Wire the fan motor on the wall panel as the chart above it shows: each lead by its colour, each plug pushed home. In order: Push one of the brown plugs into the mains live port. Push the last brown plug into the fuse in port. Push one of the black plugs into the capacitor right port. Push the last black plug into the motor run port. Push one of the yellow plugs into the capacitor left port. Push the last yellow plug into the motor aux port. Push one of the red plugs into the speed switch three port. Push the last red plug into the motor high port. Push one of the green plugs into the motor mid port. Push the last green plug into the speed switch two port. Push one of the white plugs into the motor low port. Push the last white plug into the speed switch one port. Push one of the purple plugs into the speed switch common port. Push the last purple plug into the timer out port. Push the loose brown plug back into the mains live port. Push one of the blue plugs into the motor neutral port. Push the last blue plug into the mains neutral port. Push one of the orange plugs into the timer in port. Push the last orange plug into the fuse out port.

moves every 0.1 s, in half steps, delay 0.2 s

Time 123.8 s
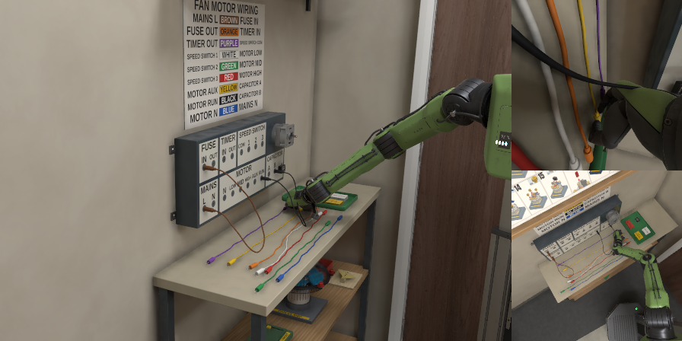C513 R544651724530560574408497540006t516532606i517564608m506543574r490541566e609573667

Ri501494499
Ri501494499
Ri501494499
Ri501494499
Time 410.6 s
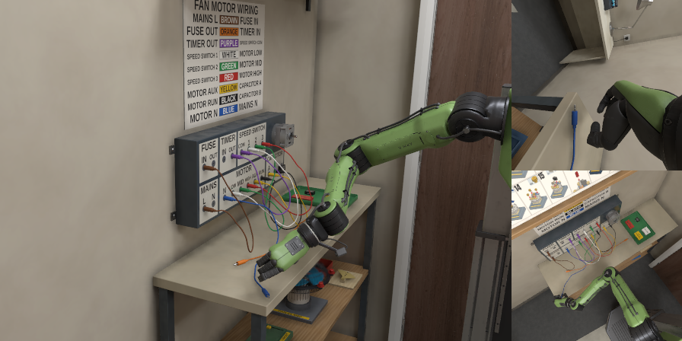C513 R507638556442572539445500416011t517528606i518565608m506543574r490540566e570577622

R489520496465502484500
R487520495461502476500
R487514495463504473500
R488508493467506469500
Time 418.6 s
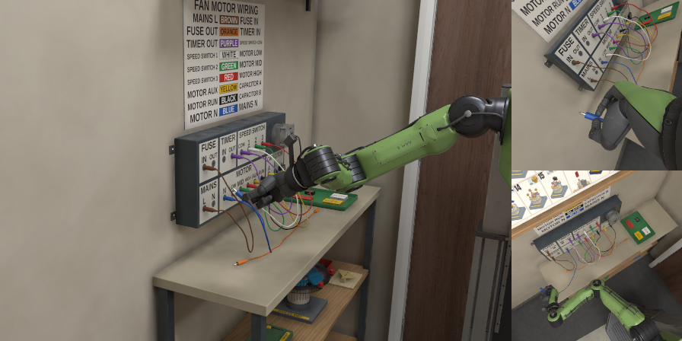C513 R492588553412544484501535594000t518535606i519556608m506545564r490543556e561582596

R521512508526480504500
R535516519538474507500
R542516523541474506500
R538514518537478504500t500504498i501495497
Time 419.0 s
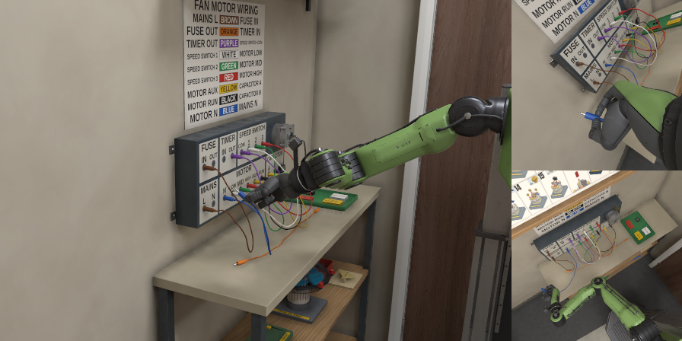C513 R494589555412545482493525597001t518535606i519556608m506545564r490543557e562580602

R527514509528486500500t500505498i501494497
R513510498514494499500t500506497i501493496m500500499r500500499
Rt500505497i501494496
Rt500504498i501495497
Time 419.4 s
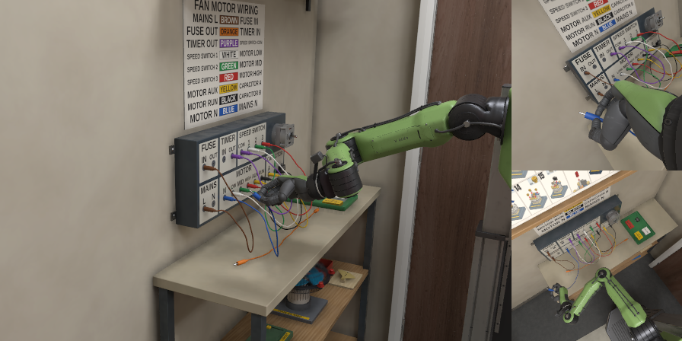C513 R502591561414547480476497597001t518535606i519555608m506545564r490543557e561569615

Rt500502499i501496498
Rm500500501r500500501
hold
B500500495
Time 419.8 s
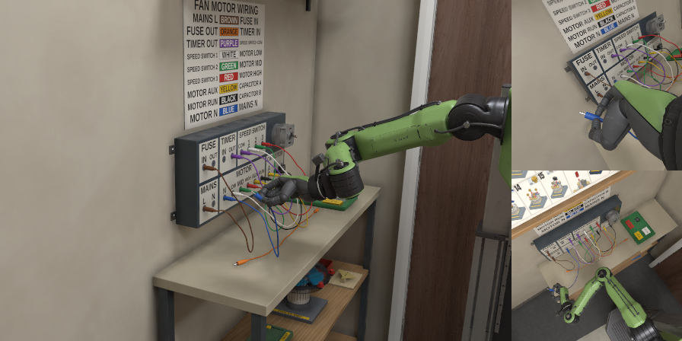C513 R502591561414548480476497597001t518535606i519555608m506545563r490543556e561570614

B500500482
B500500464
R500506493 B500500449
R499506495 B500500440
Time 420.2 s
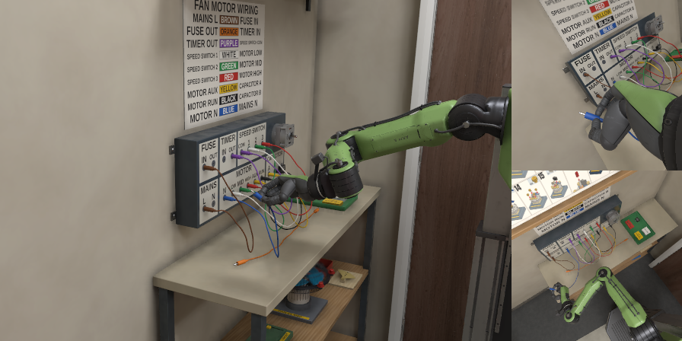C513 R502591564414548482478497598001t518534606i519555608m506545564r490543557e562570617

B500500438
B500500443
B501500453
R509498489502500501500 B501500469
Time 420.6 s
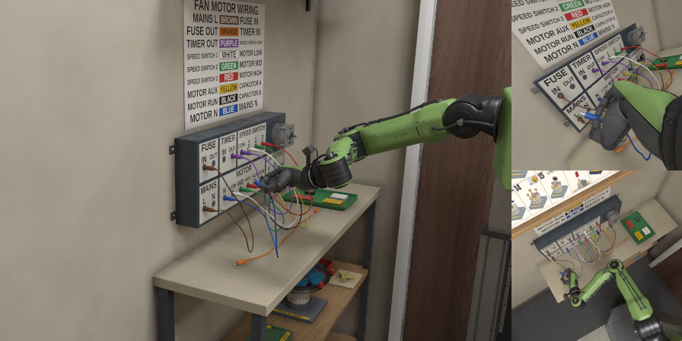C513 R503591594412548497494497600001t518534606i519555608m506545564r490543557e571569635

R515492486
hold
R501502487500500500500
hold
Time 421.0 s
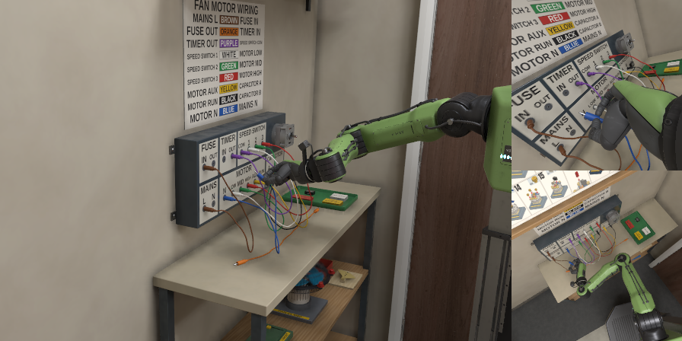C513 R506591610412547505504496600001t518534606i519555608m506545564r490543557e577569646

hold
hold
hold
hold
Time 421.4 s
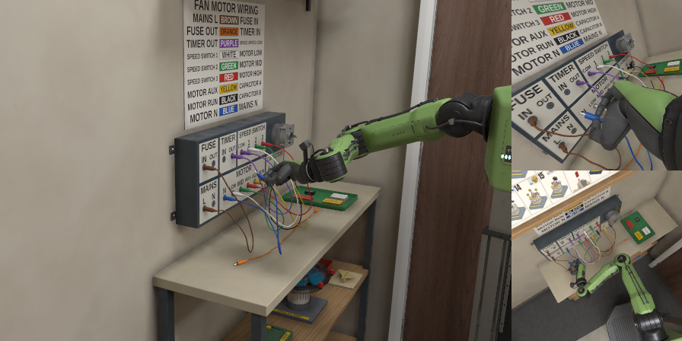C513 R505591610412548505504497600001t518534606i519555608m506545564r490543557e577569645

hold
hold
hold
hold
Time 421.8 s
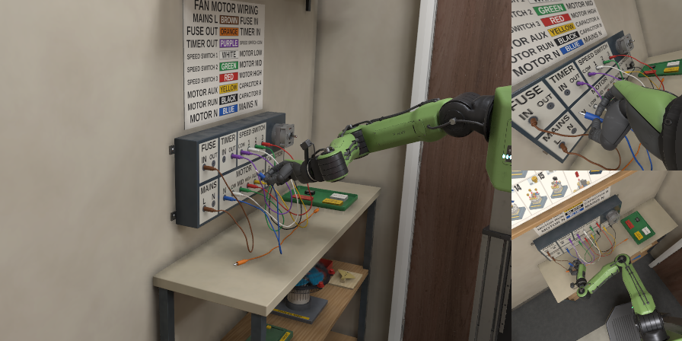C513 R505591609412548505503497600001t518534606i519555608m506545564r490543557e577569645

hold
hold
hold
R515528483493500496500
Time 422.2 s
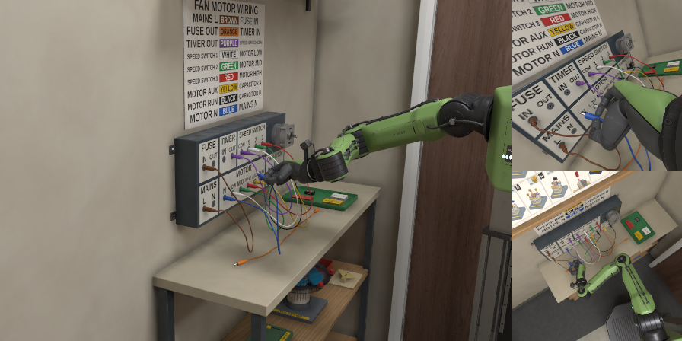C513 R505591609412548505504497600001t518534606i519555608m506545564r490543557e577569645

R529554475487500490500
R537582469480504486500
R537598469476512481500
R516598489476528481500
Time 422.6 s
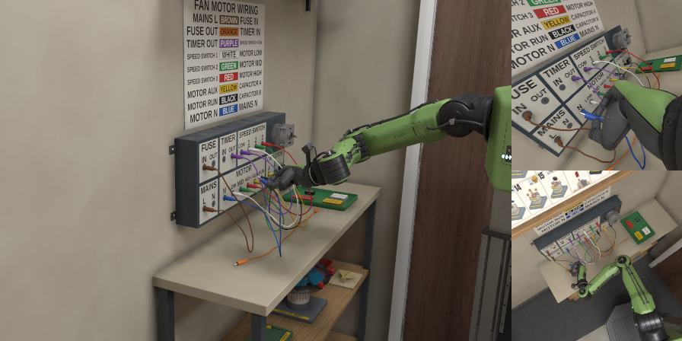C513 R508597608414551502504501600001t518534606i519555608m506545564r490543557e579573645

R485582510483540485500
R449548518494538483500
R427514521502528478500t499503498i501495497
R429496518503520476500t499504498
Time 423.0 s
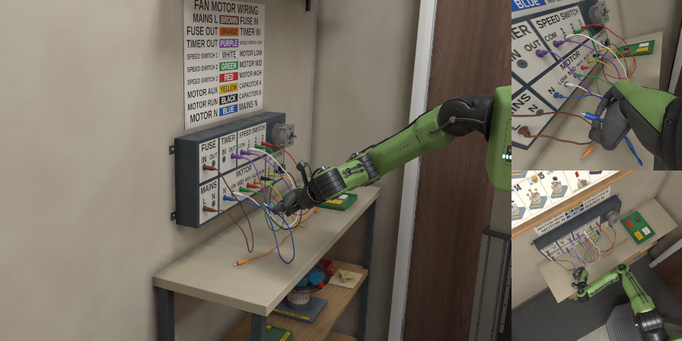C513 R510617609423563511527516595001t518534606i519555608m506545564r490543557e583591633

R444492515500514477500t499505497i501494496m500500499
R457492509498510480500t500506497i501493496r500500499
R466492503494508483500t500507496i501492495
R470492496491506483500
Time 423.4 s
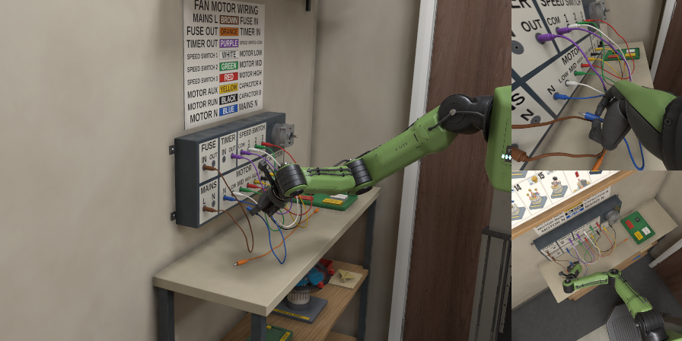C513 R498617613436574520541511591001t518535606i519555608m506545564r490543557e576590623

R469490493490506485500t500506497
R471490490489504484500i501493496
R476492490488504486500t500504498i501494496
R474496489486502489500t500507497i501492496
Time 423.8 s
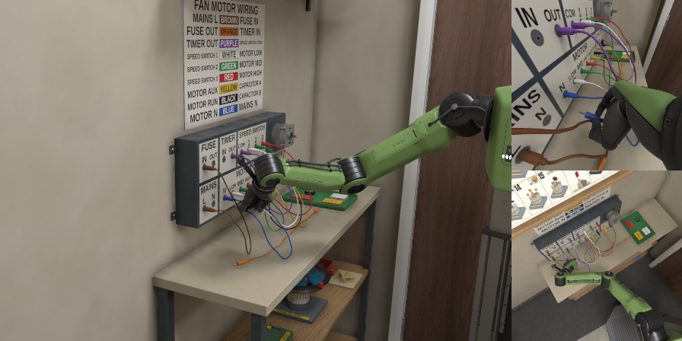C513 R491616614448583518547510588000t518535606i519555608m506545563r490543556e569587614

R469498489487500495500t501508497
R464498490487496502500t501507497
R461498491489492507500t501508496i502491495
R476500493t501507497i502492496
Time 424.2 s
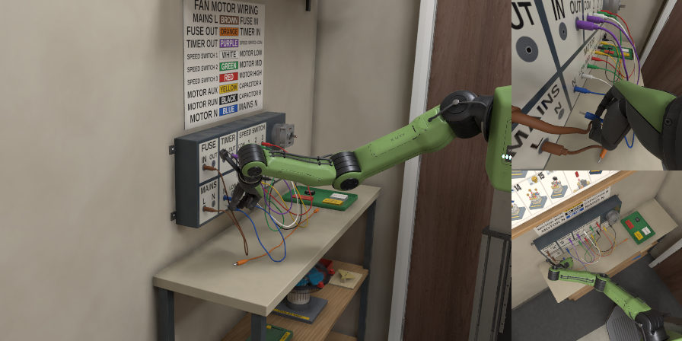C513 R485615612456589510550515585000t518535606i519555608m506545563r490543556e563581606

R495500497t501508496i502491495
Rt500507497
Rt500505498i500494497
Ri500495497
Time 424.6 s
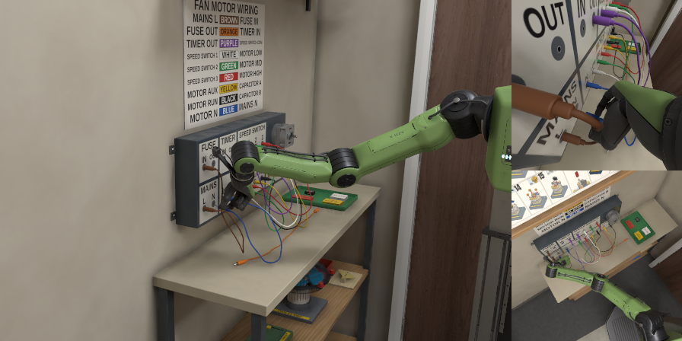C513 R479615610453588504546521586000t518535606i520555609m506545563r490543556e561579604

Rm500500501r500500501
hold
hold
R504498505503498502500
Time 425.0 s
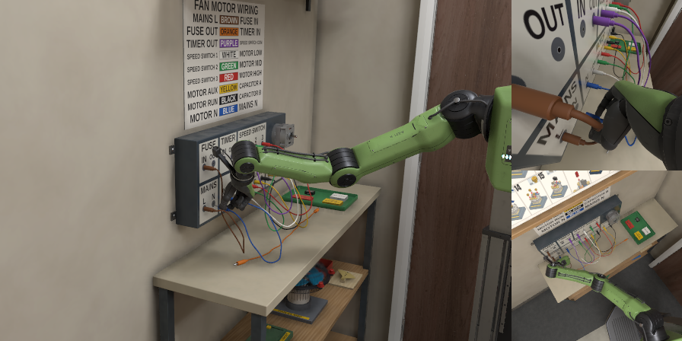C513 R479615610453588504546521586000t518535606i519555609m506545563r490543556e561579604

R505496510505494503500
R502496508
R499500506
R495500504
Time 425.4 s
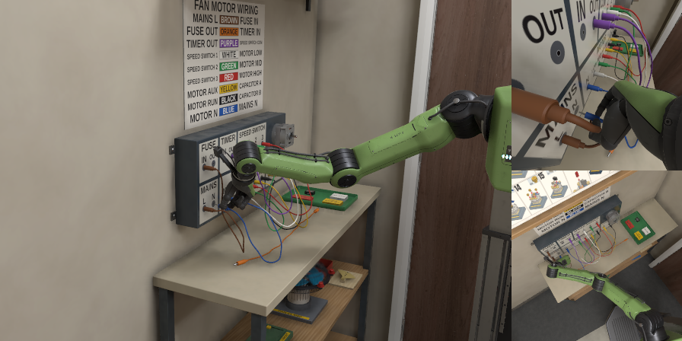C513 R479614612452587505544519588000t518535606i519555609m506545564r490543557e562580606

R495500504499500502500
R493500503
R495500504497500501500i501494497
R496500502t501506497
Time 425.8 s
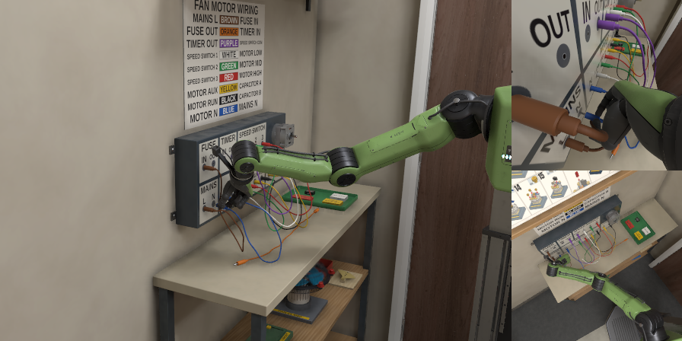C513 R477614613451587504543520588000t518535606i519555609m506545564r490543557e562579606

R499500502499500502500t501507497i501492496
Rt502508496i502491495m500500499r500500499
R502500501t502509496
Ri502490494
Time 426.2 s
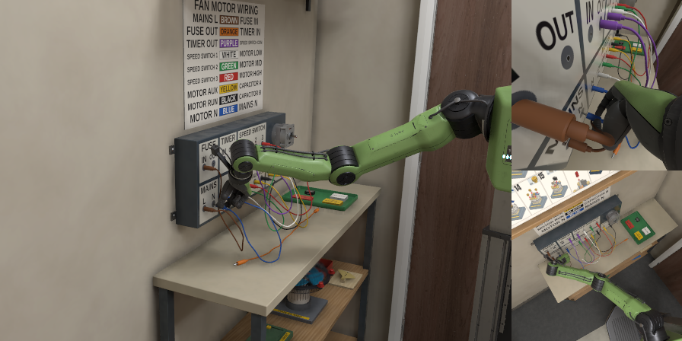C513 R476614613451587504544521587000t517535606i519555609m506545564r490543556e561578605

hold
Rt502510495i502489493
R502498501t503517491i504484489m500500501r500500501
R502494501t504521487i505480485
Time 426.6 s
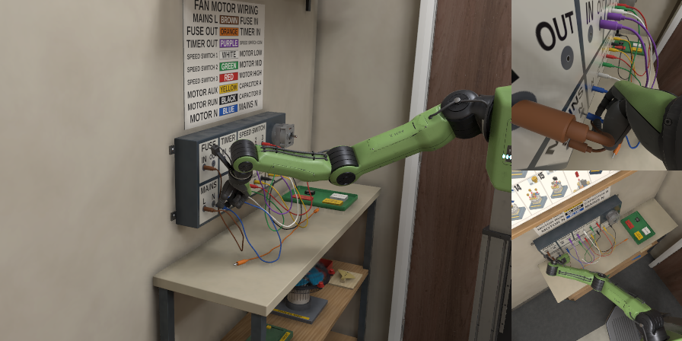C513 R476614613450587503543521587000t517535606i519555609m506545563r490543556e561578605

R502492501
Ri505479484m500500499r500500499
R498496503t504521487
R490496508496500502500
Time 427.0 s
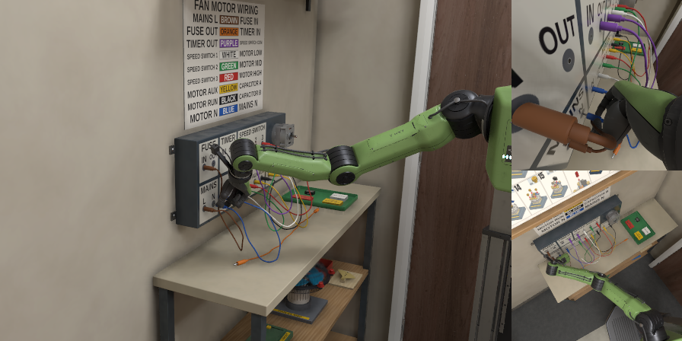C513 R476614613451587504544521587000t516536606i518555609m506545564r490543557e561578605

R485496510
R485498510495500504500
R484498511
R485500510498498503500
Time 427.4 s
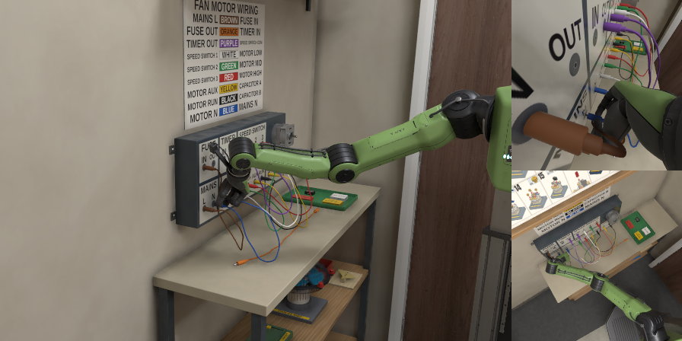C513 R475613614450587502544523587000t515536606i518556610m506545562r490543556e560576604

hold
R491500507
R495500504
R501500503502500501500
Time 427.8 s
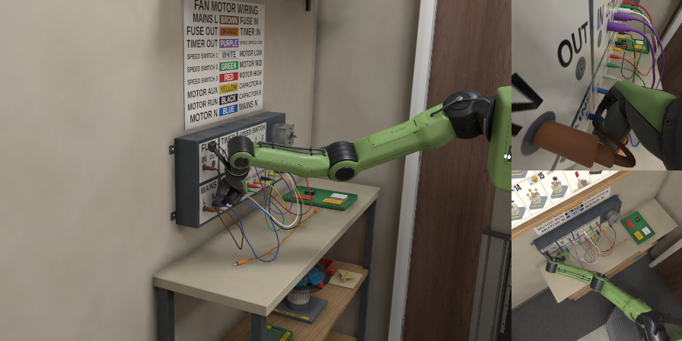C513 R473613615449586500543525587000t514537606i518556610m506545562r490543556e559575604

hold
hold
R504500500500500500500
R508500498501500498500
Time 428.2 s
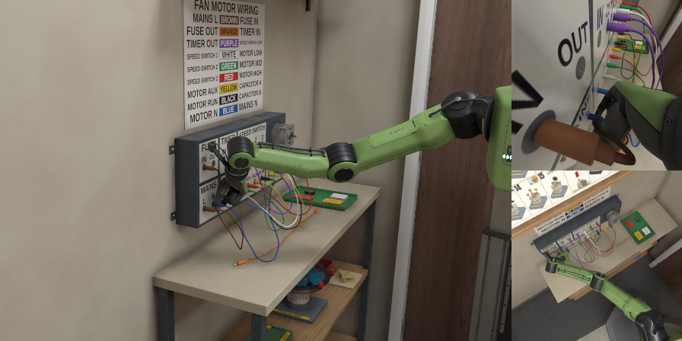C513 R473613615449586501543524587000t514536606i518556610m506545562r490543556e560575604

R508500498t505515491i504484488m500500503r500499502
Rt504504498i501497495m500499506r500499505
Rt503496500i500506498m500499510r500499507
R507500500t502494500i499508498r500500507
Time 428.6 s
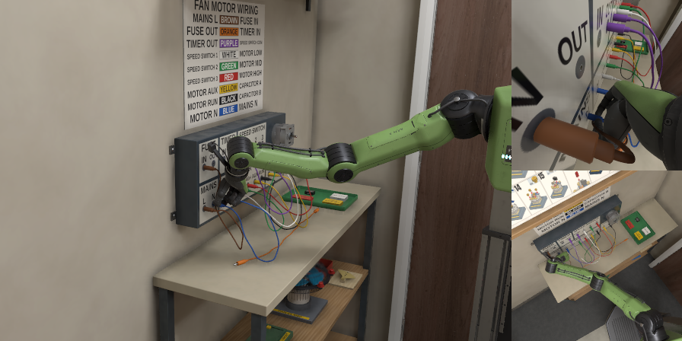C513 R474613615450587502544523587000t515536606i518556610m506545564r490542557e560576605

Rt502494501i499508499m500500505r500499505
Ri499503500r500499503
Rt500499500m500500501r500499502
R508498498t499498500i500501501
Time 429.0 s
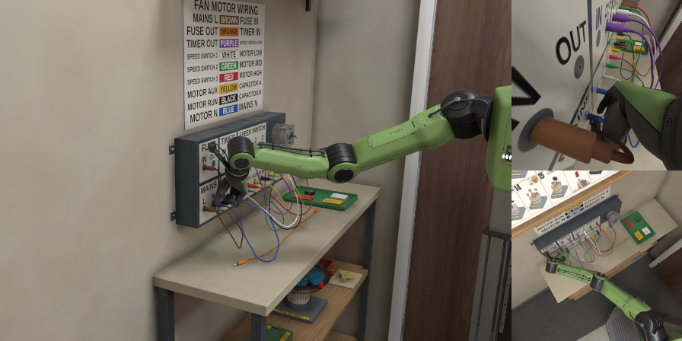C513 R474613615450587502544523587008t518531606i518564607m506543573r490541565e560576605

R524488496504502498500
R538476490506504494500
R539474486508502498500
R534476483509498505500
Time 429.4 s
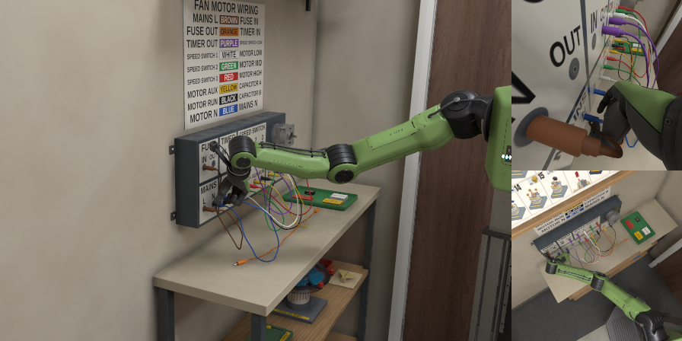C513 R476612614451587504545521587011t517529607i518565608m506543574r490540566e560576605

R530486485512496512500
R527494490512494514500
R527500490512490514500
R529502487512488514500
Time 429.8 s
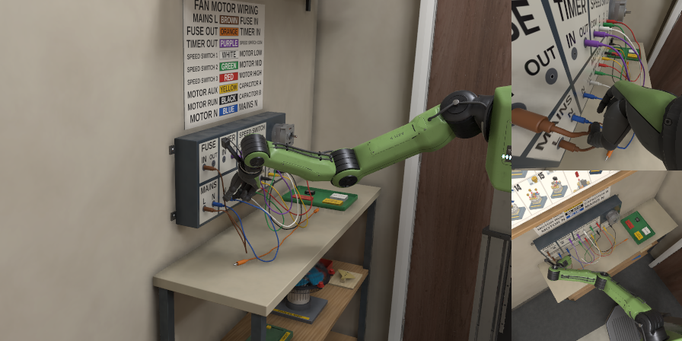C513 R483607611447584510543517589011t517528607i518565608m506544574r490540566e563580609

R534506478512482519500
R542508469512478523500
R565518462510472522500
R592528460508470521500
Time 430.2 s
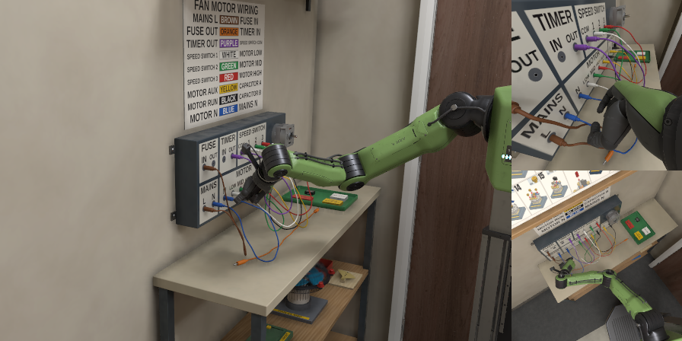C513 R489608609435575510530513595011t517528607i518565608m506544574r490540566e570586618

R607542469505474515500
R610554484504480505500
R602566501505488496500
R594574519507494488500
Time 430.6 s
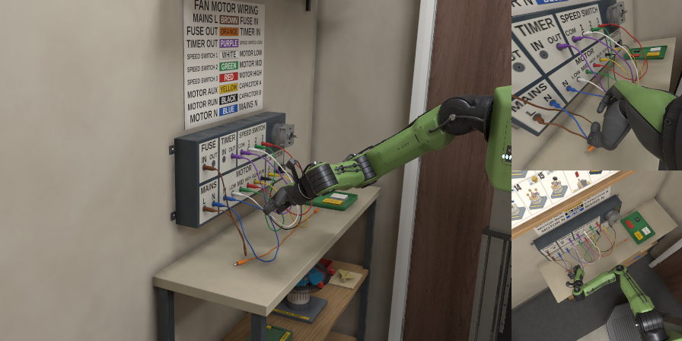C513 R509613603424565500509510599011t517528607i518565608m506544574r490540566e582589634

R587578538512498484500
R581576551517500480500
R577570562523502477500
R573564572526502476500
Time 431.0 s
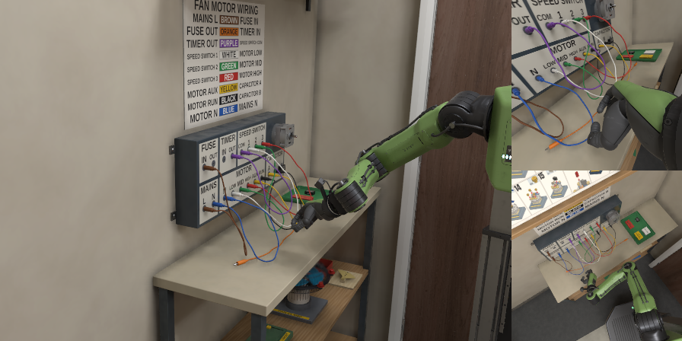C513 R529628611430572501504503600011t517528607i518565608m506544574r490540566e592587646

R574554579531500476500
R573542581531498476500
R564530571526498480500
R550520553521498485500
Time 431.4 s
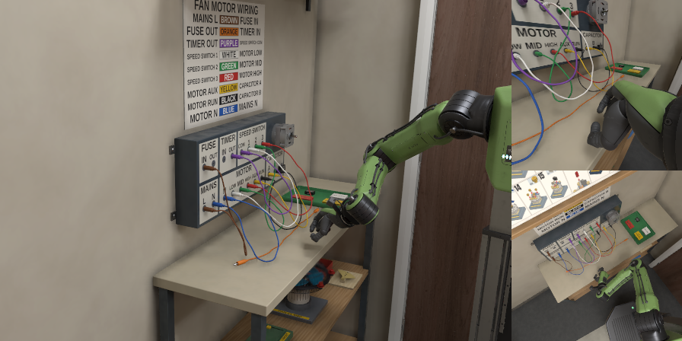C513 R545639629443581516503483598011t517528607i518565608m506544574r490540566e600583655

R528512526512500491500
R511508504
hold
hold
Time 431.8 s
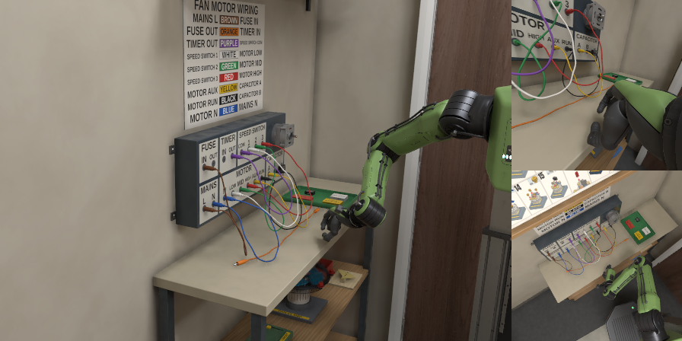C513 R553642640451583525500471596011t517528607i518565608m506544574r490540566e604577660

hold
hold
R503502495
R503490495e501488498
R503474495e503470499
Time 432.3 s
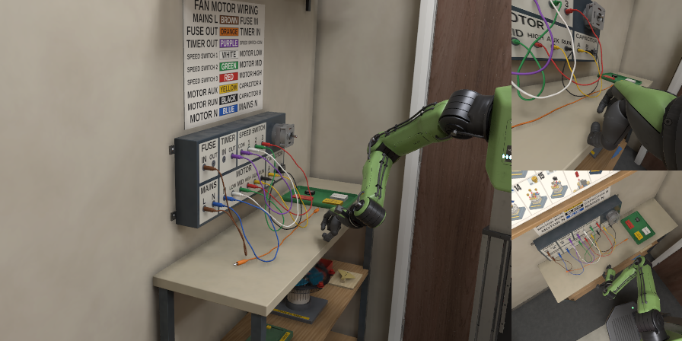C513 R553642640451583526500471596011t517528607i518565608m506544574r490540566e604577660

R503458495e500458500
R503450495e497454501
R503450495e497454501
R503456495e500456500
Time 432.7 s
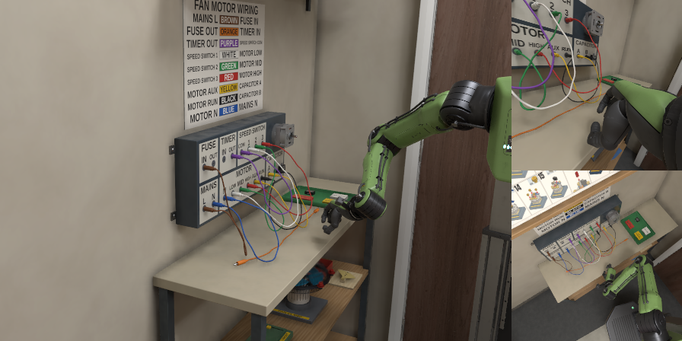C513 R553633639450583526500470595011t517528607i518565608m506544574r490540566e603568660

R503458495e500458500
R503460495e501458498
R503468495e504462498
R503484495e505476499
